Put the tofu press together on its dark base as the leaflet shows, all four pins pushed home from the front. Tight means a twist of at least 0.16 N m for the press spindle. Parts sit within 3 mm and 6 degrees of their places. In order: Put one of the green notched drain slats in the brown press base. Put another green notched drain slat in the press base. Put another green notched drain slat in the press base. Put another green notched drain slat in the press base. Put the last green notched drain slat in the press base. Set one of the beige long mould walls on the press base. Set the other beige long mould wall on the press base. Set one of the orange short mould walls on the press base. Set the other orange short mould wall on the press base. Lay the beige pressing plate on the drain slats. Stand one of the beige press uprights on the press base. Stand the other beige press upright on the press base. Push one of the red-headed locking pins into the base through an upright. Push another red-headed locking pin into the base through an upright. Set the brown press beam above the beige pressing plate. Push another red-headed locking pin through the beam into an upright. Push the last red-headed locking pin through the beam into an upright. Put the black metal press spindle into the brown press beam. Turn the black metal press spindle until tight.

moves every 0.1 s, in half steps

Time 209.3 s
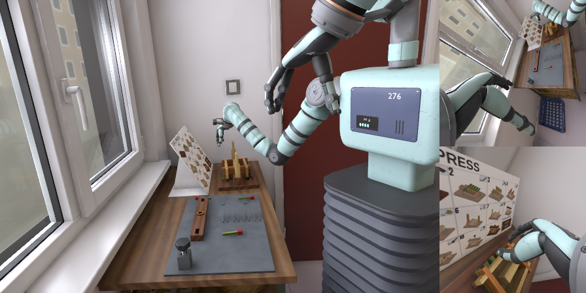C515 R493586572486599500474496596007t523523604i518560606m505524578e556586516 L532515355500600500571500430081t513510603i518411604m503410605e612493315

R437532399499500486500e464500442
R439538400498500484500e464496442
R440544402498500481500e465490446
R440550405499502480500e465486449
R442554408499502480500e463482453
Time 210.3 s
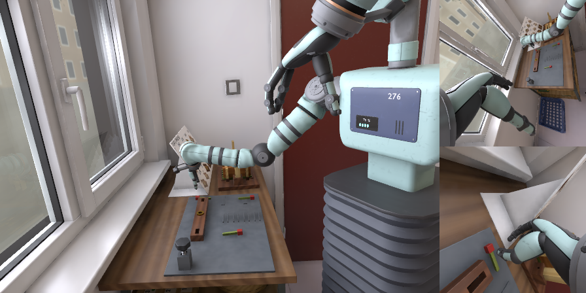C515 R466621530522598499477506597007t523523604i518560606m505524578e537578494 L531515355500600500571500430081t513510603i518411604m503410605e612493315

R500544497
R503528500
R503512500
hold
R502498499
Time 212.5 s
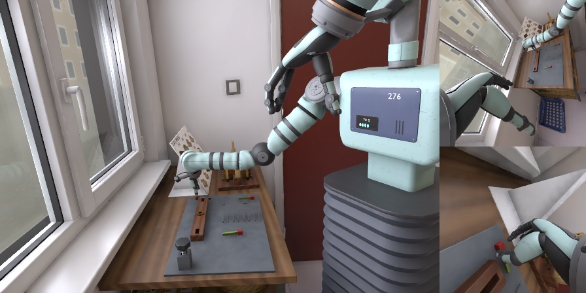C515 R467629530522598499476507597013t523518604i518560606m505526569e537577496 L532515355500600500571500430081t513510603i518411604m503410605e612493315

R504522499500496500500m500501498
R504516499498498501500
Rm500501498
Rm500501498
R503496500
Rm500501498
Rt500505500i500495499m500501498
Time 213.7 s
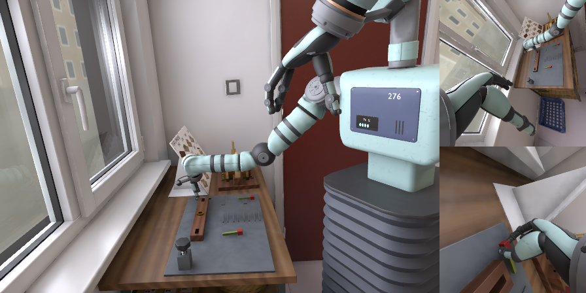C515 R467633530522598498474507596001t522527604i519552605m505529564e537578496 L532515355500600500571500430081t513510603i518411604m503410605e612493315

Ri500494498
Rt502511497
Rt501511497
Ri499493498
hold
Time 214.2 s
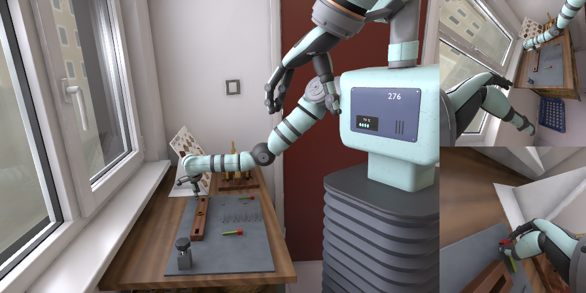C515 R467633530522598498474507596000t523529604i519553605m505529564e537578496 L532515355500600500571500430081t513510603i518411604m503410605e612493315

hold
R504480502
R510460503500498500500
R529444508500494500500
R554434513500488500500
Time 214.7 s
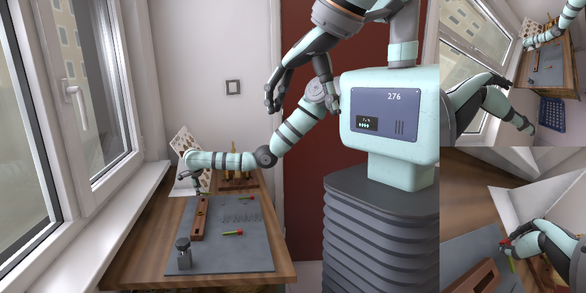C515 R469625531521598499472507596000t523530604i519554605m505529564e541581495 L531515355500600500571500430081t513510603i518411604m503410605e612493315

R576430521500480500500
R591428527502470499500e574548510
R596430528500460497500e577542520
R598434527500452497500e576534524
R595444527502448496500e576528529
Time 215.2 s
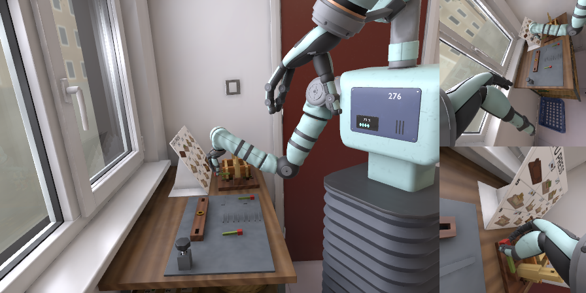C515 R493607538520598506443507582000t523530604i519554605m505529564e562594498 L532515355500600500571500430081t513510603i518411604m503410605e612493315

R591454527502446496500e575522533
R587468526500444497500e578516537
R583480524500444497500e587510546
R577492523500444497500e603496569
R573500521500444497500e614486573
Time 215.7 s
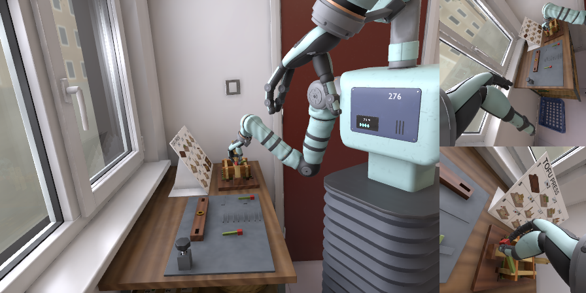C515 R516599545516597518409507542000t523530604i519554605m505529564e587597511 L532515355500600500571500430081t513510603i518411604m503410605e612493315

R570508521500444497500e610480555
R566514519499444498500e602476539
R559518517500442500500e604464540
R556520516500444500500e599454541
R555524515500444500500
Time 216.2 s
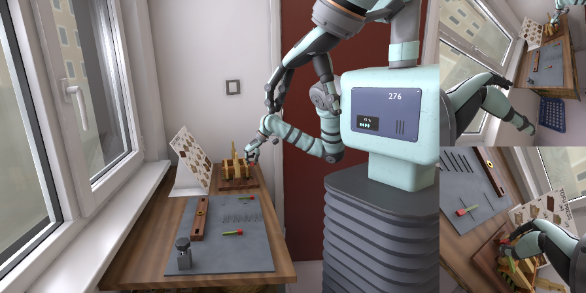C515 R533604550505597525401508489000t523530604i519554605m505529564e616589523 L532515355500600500571500430081t513510603i518411604m503410605e612493315

R551526516500444500500
R548526515500444500500e553462522
R544526514500444500500e548456528
R544526514500444500500e534464524
R542526515500444500500
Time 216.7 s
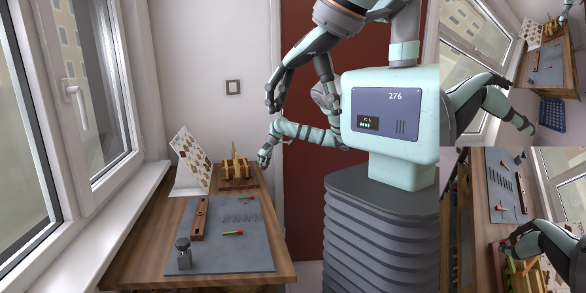C515 R545612553491596525421508439000t523530604i519554605m505529564e631578529 L532515355500600500571500430081t513510603i518411604m503410605e612493315

R540526512501444502500
R537526511501444502500
R534526514502444499500e496486521
R530528515502444499500e485492522
R510528513501444502500
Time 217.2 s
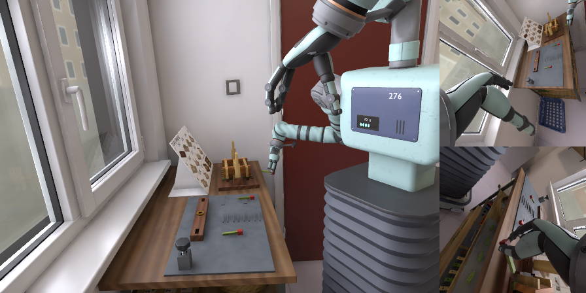C515 R555620557479596517464508407000t523530604i519554605m505529564e631574534 L532515355500600500571500430081t513510603i518411604m503410605e612493315

R490526513501444502500
R475520510500444500500
R467510506501446502500
R461504503501446502500
R460502501501448502500
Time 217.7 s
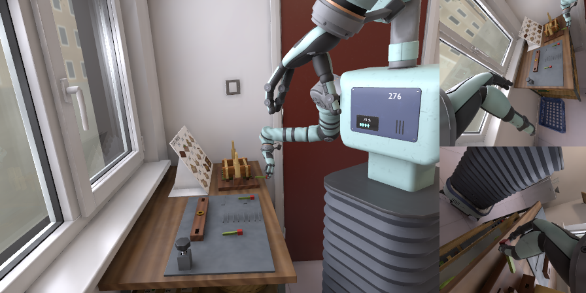C515 R547626559471596503516508402000t523530604i519554605m505529564e615572545 L532515355500600500571500430081t513510603i518411604m503410605e612494315

R454500500503468500500e435500518
R450498499502490499500e444506506
R459496500
R472496500
R486496498
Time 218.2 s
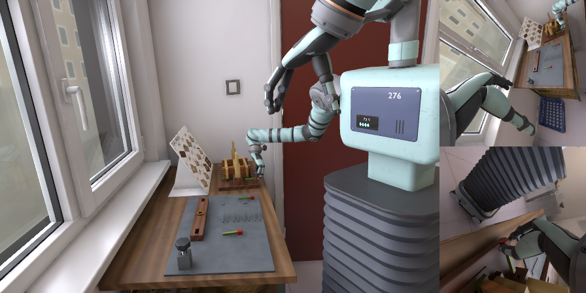C515 R536626559471596499531508405000t523530604i519554605m505529564e602572548 L531515355500600500571500430081t513510603i518411604m503410605e612493315

hold
hold
hold
hold
R504498499501500502500
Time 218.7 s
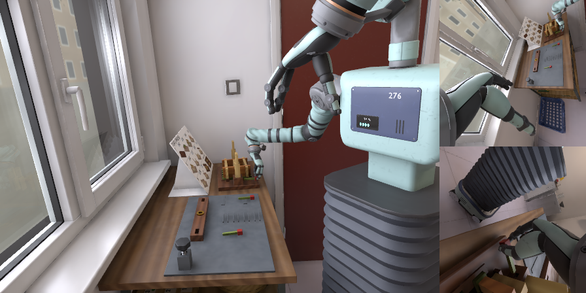C515 R535626559471596500530509405000t523530604i519554605m505529564e601572548 L532515355500600500571500430081t513510603i518411604m503410605e612493315

R504498499501498507500
R502496499502496512500
R498496497502496509500
R493498498
R492498499
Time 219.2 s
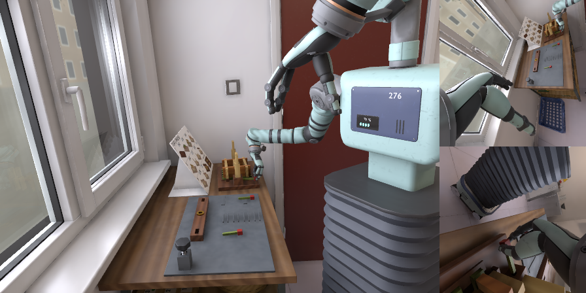C515 R534626558466594500532512406000t523530604i519554605m505529564e602574547 L532515355500600500571500430081t513510603i518411604m503410605e612493315

R492496499
R492496499
R494496499
R497496500
hold
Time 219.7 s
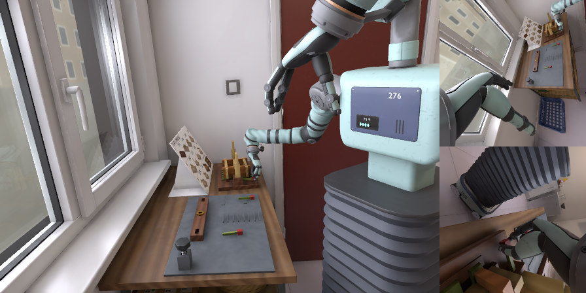C515 R532626558466594500532511406000t523530604i519554605m505529564e600574547 L532515355500600500571500430081t513510603i518411604m503410605e612493315

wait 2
R500496500
R496496498
R492496499
R492496499
R493496498
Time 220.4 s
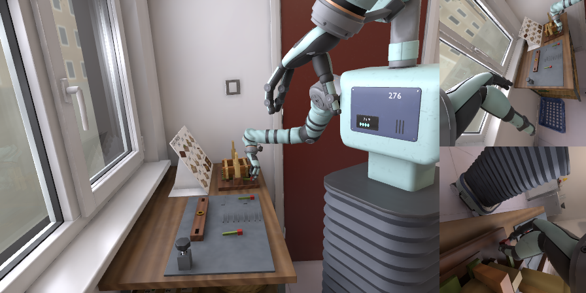C515 R529626558466594500532511406000t523530604i519554605m505529564e598573547 L532515355500600500571500430081t513510603i518411604m503410605e612493315

hold
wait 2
R503496500t505495500i500503500
Rt505496499
Rt505497499i499503500
Rt501495500i500504500
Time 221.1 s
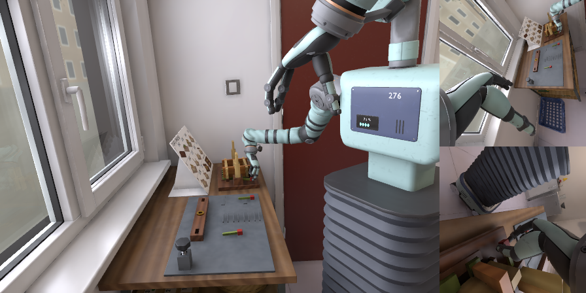C515 R529626558466594500532511406004t528527604i518556605m505529564e598573547 L532515355500600500571500430081t513510603i518411604m503410605e612493315

Rt497495501
Rt495496501i500501500
hold
Rt497499500
hold
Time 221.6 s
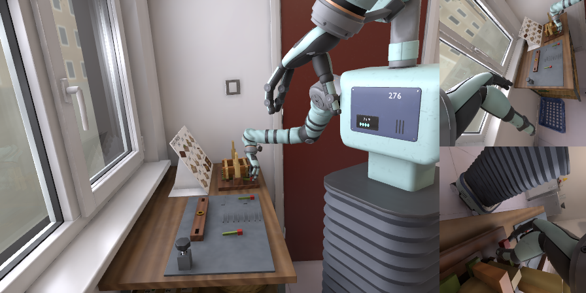C515 R529626558466594500532512406009t523522604i518558605m505529564e598573547 L532515355500600500571500430081t513510603i518411604m503410605e612493315

hold
hold
R513496500
R523496500
R527498499
R527500499
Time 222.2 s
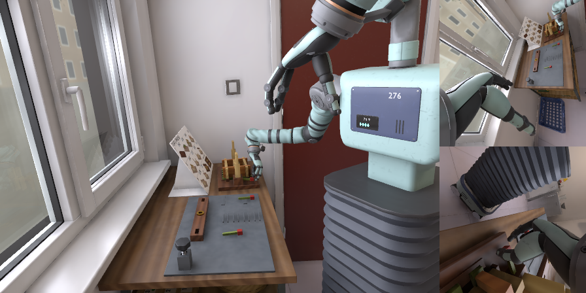C515 R533626558466594500532512406010t523522604i518558605m505529564e601573547 L532515355500600500571500430081t513510603i518411604m503410605e612493315

R518500491
R509498483
R504498479
R499498480
R494496487
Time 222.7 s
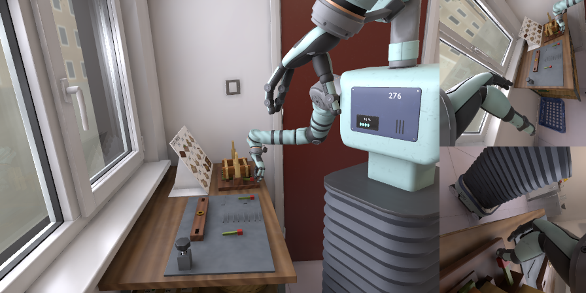C515 R535627554466594500532512406010t523522604i518558605m505529564e605574546 L532515355500600500571500430081t513510603i518411604m503410605e612493315

R491496495
R490496500
R490496500
R486496498e483506498
R480496498
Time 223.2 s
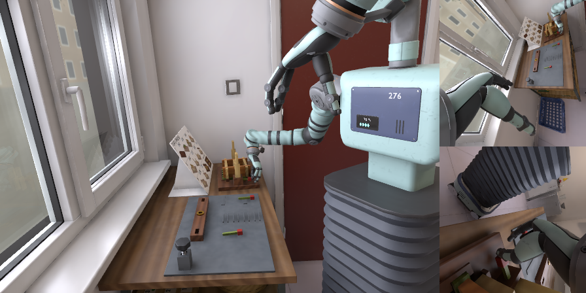C515 R530627554466594500532511406010t523522604i518558605m505529564e601575546 L532515355500600500571500430081t513510603i518411604m503410605e612493315

R478494497
R479494499
R482496499
R487496500
R490496500
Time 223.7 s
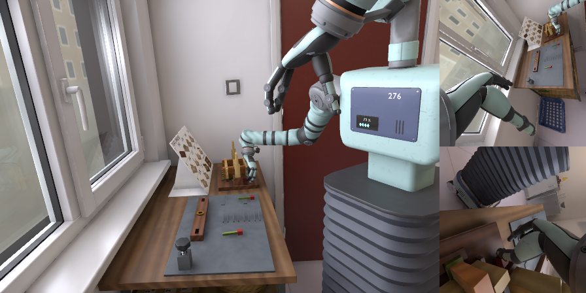C515 R525626553466594500532511406010t523522604i518558605m505529564e596575546 L531515355500600500571500430081t513510603i518411604m503410605e612493315

R494496499
R499496498
R499496498t499499501
Rt500498501
Rt501498501
R502494499t488496500i500501500m500504516
R502478499t485490499i500507500m499536541
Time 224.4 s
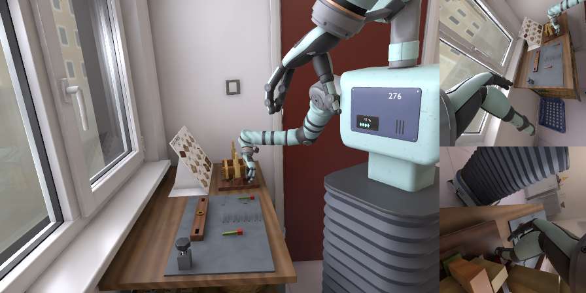C515 R524626553466594500532512406010t526522605i518559605m505529568e595575546 L532515355500600500571500430081t513510603i518411604m503410605e612493315

R502458499t483482498i500512500m499542537
R498434497500504500500t484477498i500512500m499532519
R494416492500512497500t490485499m500519504
R485412478498530494500t500497500e511468524
R475418466497546492500t504503501m500505501e507478515
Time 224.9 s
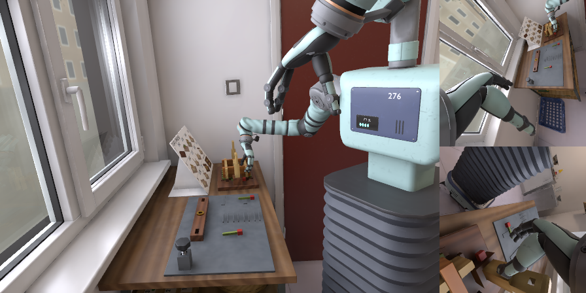C515 R522609551468595504520511403057t508502603i518572605m504571605e598567553 L531515355500600500571500430081t513510603i518411604m503410605e612494315

R462446446497554492500t504504501e495494504
R451478432495556491500e480514491
R446504428495556491500e471530480
R443520425494556492500
R443526425492556493500
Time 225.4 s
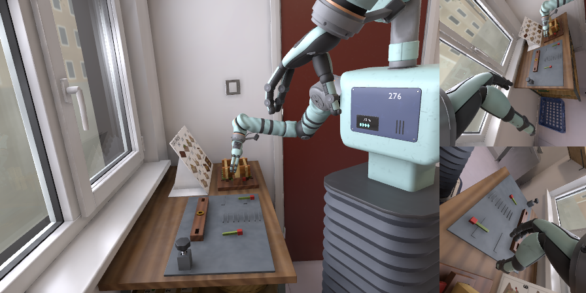C515 R509605534482597514469508405054t512506604i518572605m504573605e592570550 L532515355500600500571500430081t513510603i518411604m503410605e612493315

R444528427492556493500
R447526427492556496500e464546455
R447526427492556496500e462550446
R444528427490556497500e460548440
R444528427490556497500e458548431
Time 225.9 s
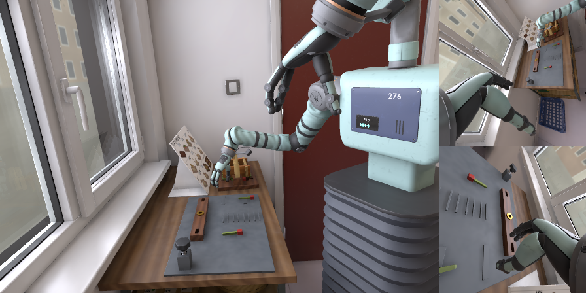C515 R493613514496599512425505434054t512506604i518572605m504573605e581582538 L532515355500600500571500430081t513510603i518411604m503410605e612493315

R446528428492556499500
R446528428490558500500
R447528427490556500500
R448528429491554502500
R456524438492548503500
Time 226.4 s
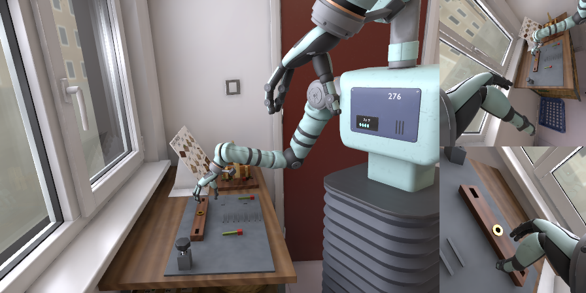C515 R478621495501600503402502482054t512506604i518572605m504573605e570592515 L532515355500600500571500430081t513510603i518411604m503410605e612493315

R466520451495538504500
R478516466497524502500
R489514480498512501500
hold
R502500499
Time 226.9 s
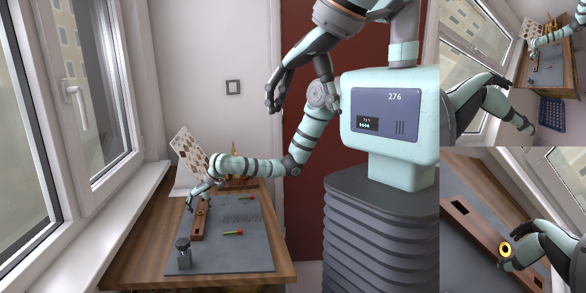C515 R472626486500600500400500503054t512506604i518572605m504573605e566594504 L532515355500600500571500430081t513510603i518411604m503410605e612493315

hold
hold
R501512502
R500526503
R500526503500502500500
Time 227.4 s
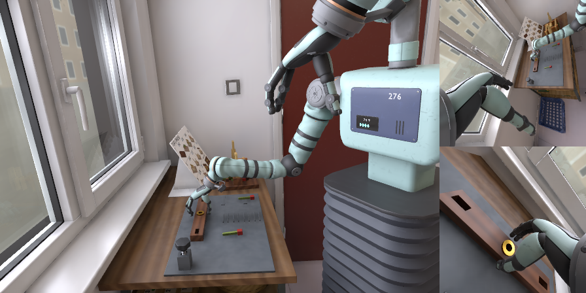C515 R472630487500600500400500503054t512506604i518572605m504573605e566594504 L532515355500600500571500430081t513510603i518411604m503410605e612493315

R501518502
R503508500
hold
hold
Rt501507500i500494500m500494500
Rt502516501i500492501m499493501
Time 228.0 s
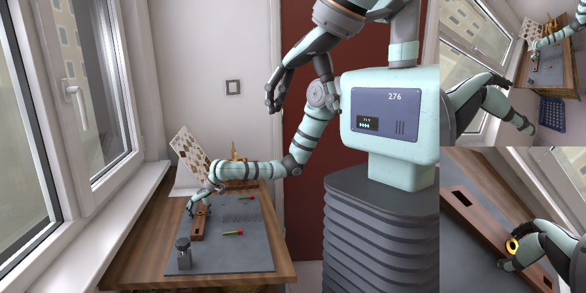C515 R472632487500600500400500503048t513509604i518569605m504570605e566595504 L532515355500600500571500430081t513510603i518411604m503410605e612493315

Ri501494501m499494502
Rt501514500i501494501m499494502
Rt501518498i501494501m500494502
Rt501520497i501494501m500494502
Rt500520497i501494501m500492501
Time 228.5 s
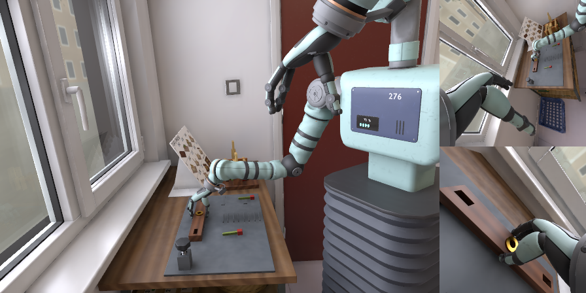C515 R472632487500600500400500503039t514517606i520569607m503569610e566595504 L532515355500600500571500430081t513510603i518411604m503410605e612493315

Rt499520497
Rt498520496i500492500
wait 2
R501482502
R502462503
R507438515
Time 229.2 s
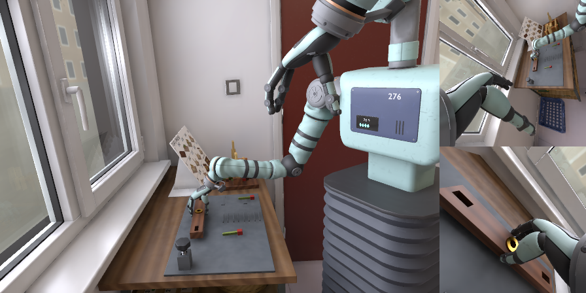C515 R472628487500600500400500503039t511518606i520569608m502570611e566595504 L531515355500600500571500430081t513510603i518411604m503410605e612493315

R515420532
R525416557500498500500
R534418578
R538428590500498500500
R540434596
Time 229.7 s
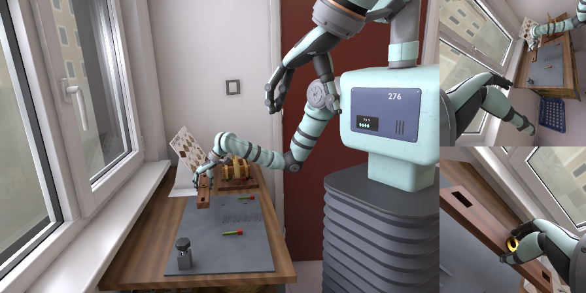C515 R479608503500600500400500502039t511518606i520569608m502570611e569593513 L532515355500600500571500430081t513510603i518411604m503410605e612493315

R542438597500498500500
R540440599
R541444600503498500500
R545448602
R547454604500498500500e527474550
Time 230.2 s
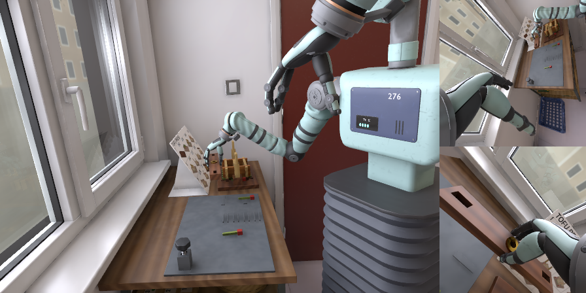C515 R490593531499600500400499500039t511518606i520569608m502570611e576587530 L532515355500600500571500430081t513510603i518411604m503410605e612493315

R545462605
R545470605
R546474606
R547482608503498500500e525476531
R547488608e517480525
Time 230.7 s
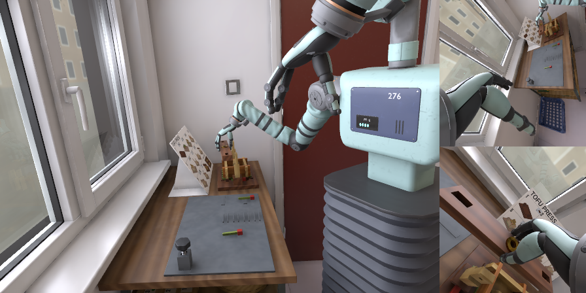C515 R503586561499600500400499499039t511518606i520569608m502570611e584579541 L532515355500600500571500430081t513510603i518411604m503410605e612493315

R545492605500498500500e513478526
R543494596
R535494577
R525498557503500500500
R518500539
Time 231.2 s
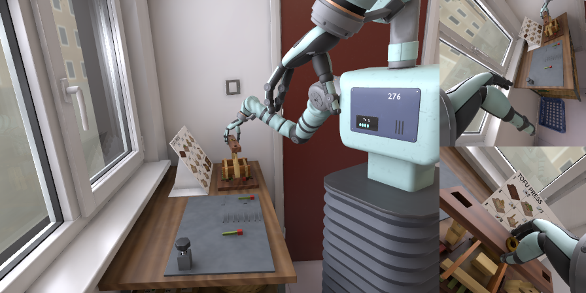C515 R512586585499600499400499497039t511518606i520569608m502570611e587573548 L532515355500600500571500430081t513510603i518411604m503410605e612494315

R513502523
R509500511
hold
hold
hold
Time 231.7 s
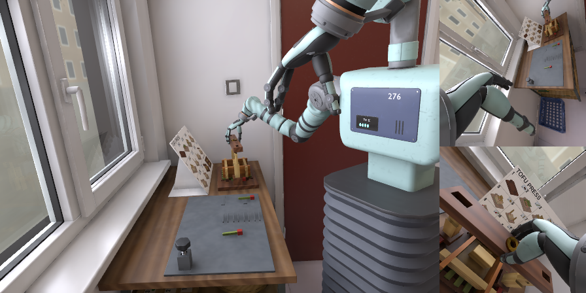C515 R514587588499600500400499497039t511518606i520569608m502570611e587573548 L532515355500600500571500430081t513510603i518411604m503410605e612494315

R500496497501504502500
R502498496502508503500
R502500496501508504500
R503502498501508504500
R503510498
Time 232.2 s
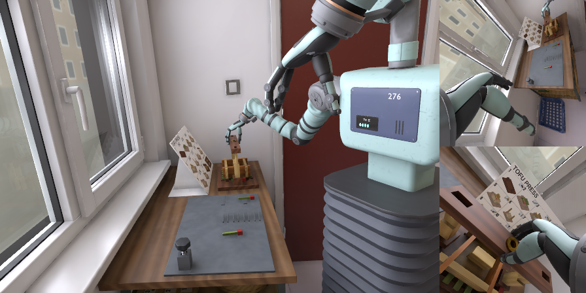C515 R514588588496600502400496504039t511518606i520569608m502570611e588575546 L532515355500600500571500430081t513510603i518411604m503410605e612494315

R503518498e494514487
R502530499
R502538499
R504536499
R504528499
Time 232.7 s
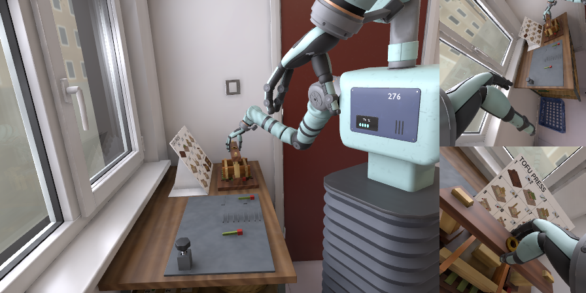C515 R514598588496600501400496504039t511518606i520569608m502570611e588579542 L531515355500600500571500430081t513510603i518411604m503410605e612494315

R503518498
R503512498
hold
hold
hold
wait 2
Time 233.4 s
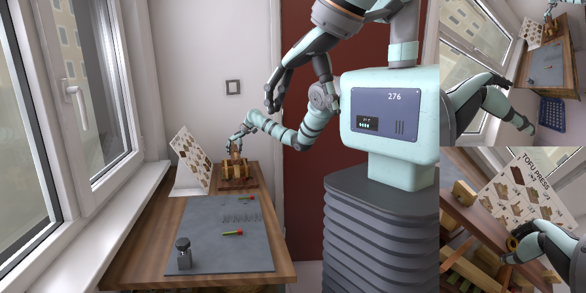C515 R514601588496600502400496504039t511518606i520569608m502570611e588581541 L531515355500600500571500430081t513510603i518411604m503410605e612494315

R504494499
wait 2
Rt498500499i500506500m500506500
Rt497487498i500512499m500509499
Ri499513498
Rt498486498i499506499m501506498
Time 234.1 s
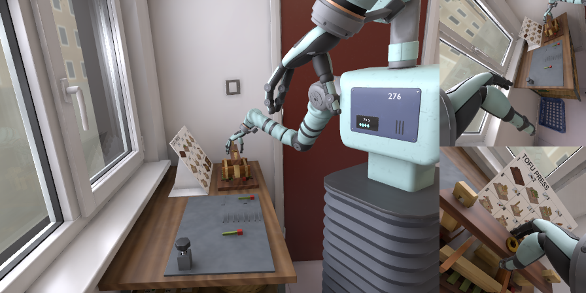C515 R514601588496600502400496504059t508508605i520581607m502578610e588581541 L532515355500600500571500430081t513510603i518411604m503410605e612494315

Rt499497499i499506498m501503498
Rt500504500i499506498m501503498
Rt501507500m500501498
Ri499506498m500500498
Rm500499498
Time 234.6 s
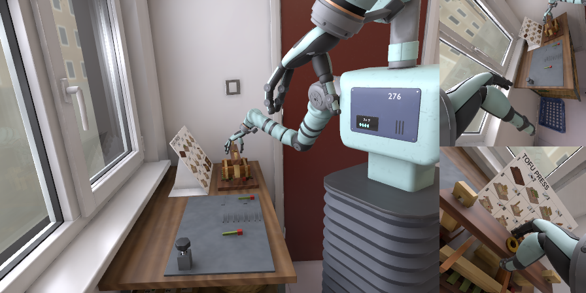C515 R514601588496600502400496504059t508511604i518585606m503580606e588581541 L531515355500600500571500430081t513510603i518411604m503410605e612494315

Rt500502500i500506498m500498498
Ri500505498
Rt500501500m500499500
R503494500
R503478500i500504499
R502462493500498500500
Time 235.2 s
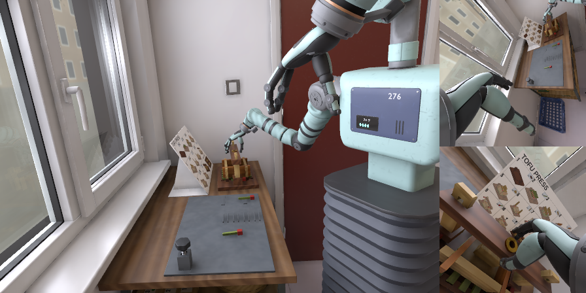C515 R514600588496600502400496504058t509513604i518588605m503579605e588580541 L531515355500600500571500430081t513510603i518411604m503410605e612494315

R502462460502486499500i500503499e506500501
R499472424506472498500i500499500e513510490
R497484397509462498500i500498501e519514485
R498492384509454498500i500497501e519516482
R497496377507450499500i500497501e515514483
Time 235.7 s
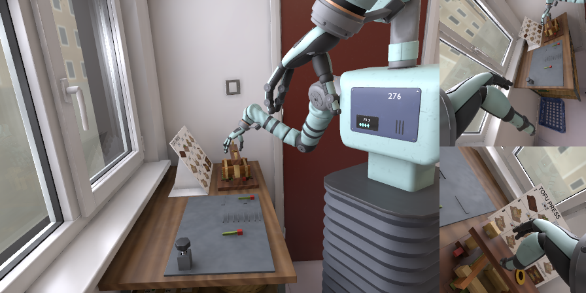C515 R513594567497600508403499476059t509513604i518589604m503579605e592582539 L532515355500600500571500430081t513510603i518411604m503410605e612493315

R496500376506452498500i500499500e509514483
R497504377507452499500i500499500e503514482
R498508379508450501500i500498500e499516480
R498512379507450502500i500497501e494518477
R497516377507450502500i500496501e489520473
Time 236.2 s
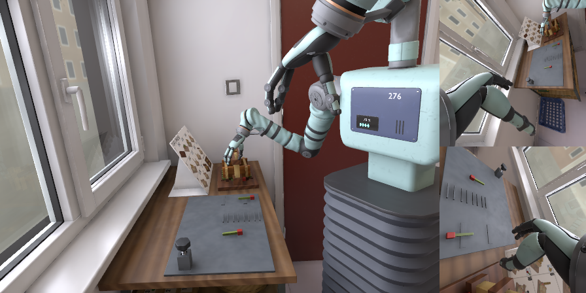C515 R511596534492599514424503435057t509513604i518585605m503579605e592587533 L532515355500600500571500430081t513510603i518411604m503410605e612493315

R498522379507452502500i500497500e485522466
R499528380507452505500i500499500e485524458
R498532382505450506500i500498500e483526452
R498536384505450506500i500497500e479526448
R497540387505452506500e482524442
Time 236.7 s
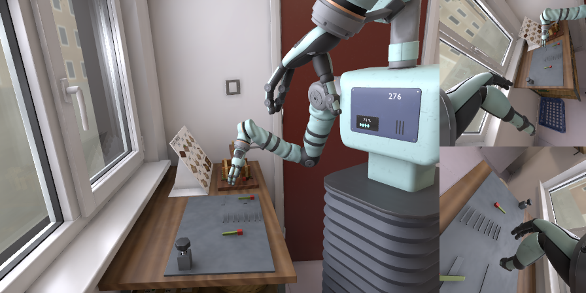C515 R509605501481597515461507408054t509513604i518580606m503579605e588593521 L532515355500600500571500430081t513510603i518411604m503410605e612494315

R498544389506452508500i500497500e484522441
R500546390505452509500e485520440
R499546393503452508500e485516440
R499544396502454509500e479508461
R498542404502458509500e477502480
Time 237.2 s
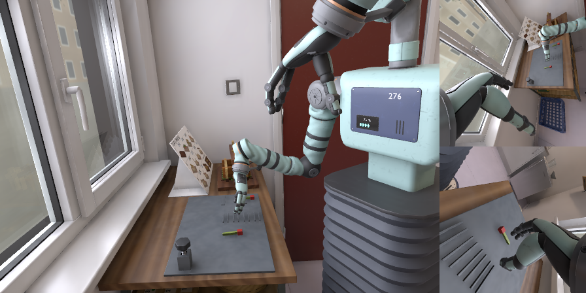C515 R508618470468594508505510401053t509513604i518578606m503579605e583598506 L532515355500600500571500430081t513510603i518411604m503410605e612493315

R499536424501466507500
R499526444499474506500
R501520466500484503500
R502514480498492501500e493498498
R502506493e497498505
